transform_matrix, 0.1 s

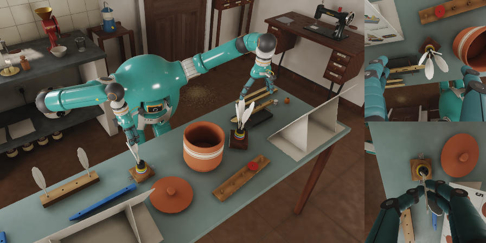R 460 -205 200, 14 14 -98, 96 20 17, 0, tips 0 -8 145, 12 6 146, -12 6 146. L 505 352 318, -1 0 -100, 0 -100 0, 126, tips 0 75 145, 12 -74 147, -12 -74 147. Base. Camera 1309 -354 1007, -70 31 -64, 40 92 0
right matrix: -0.224 0.964 0.143 0.460 0.969 0.205 0.139 -0.205 0.105 0.169 -0.980 0.200; gripper: 0.000; thumb: 0.000 -0.008 0.145; index: 0.012 0.006 0.146; middle: -0.012 0.006 0.146
left matrix: 1.000 0.001 -0.007 0.505 0.001 -1.000 0.004 0.352 -0.007 -0.004 -1.000 0.318; gripper: 0.126; thumb: 0.000 0.075 0.145; index: 0.012 -0.074 0.147; middle: -0.012 -0.074 0.147
base: 0.000 0.000 0.000

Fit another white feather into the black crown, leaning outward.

right matrix: -0.227 0.959 0.173 0.457 0.970 0.208 0.123 -0.203 0.082 0.195 -0.977 0.197; thumb: 0.000 0.001 0.140; index: 0.012 0.000 0.143; middle: -0.012 -0.002 0.142
